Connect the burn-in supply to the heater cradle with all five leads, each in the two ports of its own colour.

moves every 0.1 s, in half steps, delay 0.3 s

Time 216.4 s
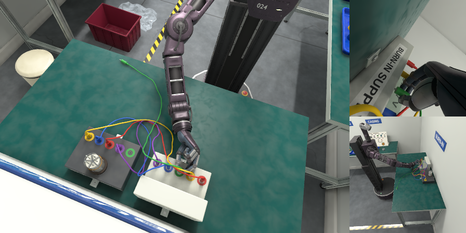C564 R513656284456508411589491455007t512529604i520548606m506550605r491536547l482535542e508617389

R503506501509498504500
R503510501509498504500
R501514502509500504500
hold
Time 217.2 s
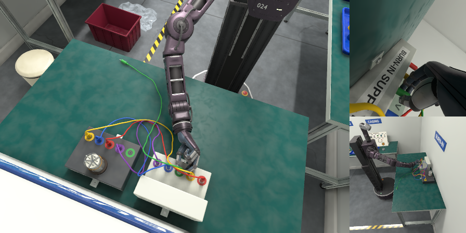C564 R513658283456512411589496455007t511529604i520548606m505550605r491536547l482535542e508616389

R501504502t503513496i499493498m500494498
R501498502t500501500i501500500m501500500
R501492502505502493500t500498500i501502499m501502500
R500486500511510481500t500496500i500504500m500504500
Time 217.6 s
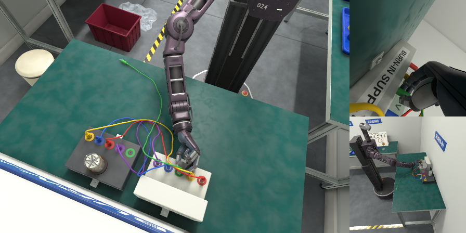C564 R513658284456512411589496455007t511529604i519548606m505549605r491536547l482535542e508616389

R499478498519518466500i500504499m500504499e484480508
R502472499527522455500m500503500e483466502
R502468499531524446500t501499500i500503500m500501500r500498502l500499503e485444492
R504470498532526444500i500502500r500499503
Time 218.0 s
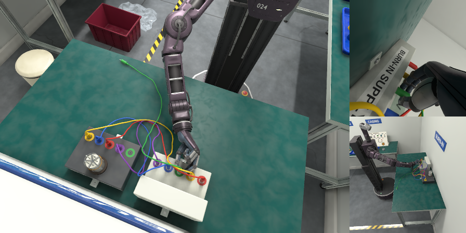C564 R512657284454518413588493453012t511526605i520551606m506552605r491536547l482535542e507615390

R501472497529526447500i500501500r500498506l500498505
R499476498527522455500t501500500l500499503
R500482500520516468500r500500503
Rr500500502l501500501
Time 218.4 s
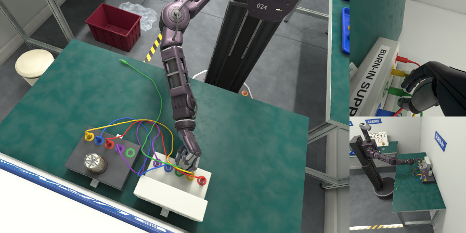C564 R512653284453548426574477437017t511524605i520554606m506554605r492535549l482534544e504606389

R501496502r500500502l501500501
R501498502m499500501
Rl500500501
Rt500505500i500494500m499495500r500500501l500500502
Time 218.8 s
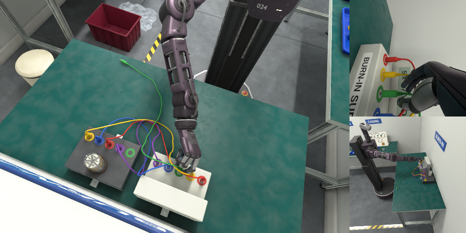C564 R512651284458567439561471426017t512524605i520554605m506554605r492534553l481533547e506596386

R503500501m500494500
R503502501t500505500i500494500m500494500
Rt500505500i500494500m500494500
Rt500505500i500494500m500494500
R503500501t500505500i500494500m500494500
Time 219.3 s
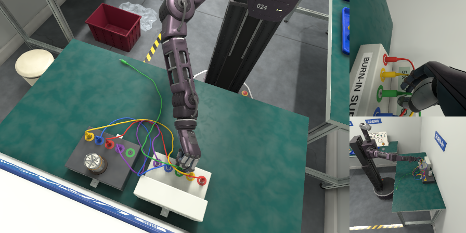C564 R512651284458567439561471426010t512527605i520551606m505551606r492534555l482533550e506596386

Rt500501500i500493499m500493499
Ri499494498m500493498
R501502502t501511497i498494498m500494497r500500499l500500499
R501508502m500495497r500500498
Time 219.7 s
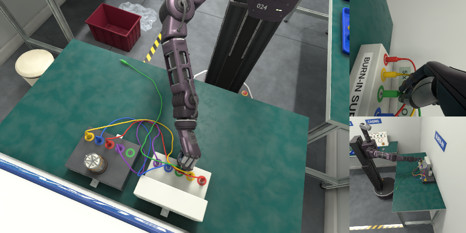C564 R512651284458567439561471426001t512531605i521544606m505545607r492534556l482533550e506597386

R500514500t502514496i499498499m499495497l501500498
R500522500t503514496i499497499m499493497r500500497l501500498
R500530500502500499500t503515495m499492496
R498536501t503511497i499497499m499493497r500500498l500500498
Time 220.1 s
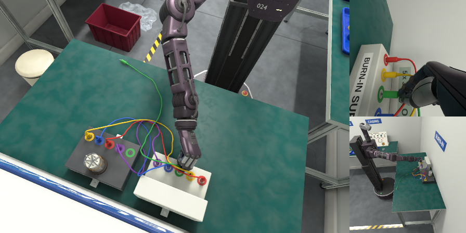C564 R512651284458567439561470426000t511532605i519539604m506543606r492534555l482533549e506597385

R499538498l500501499
R497536499t503512496m499492496r500501499
hold
Rt505514495i499496498m500491495r500501499l500500499
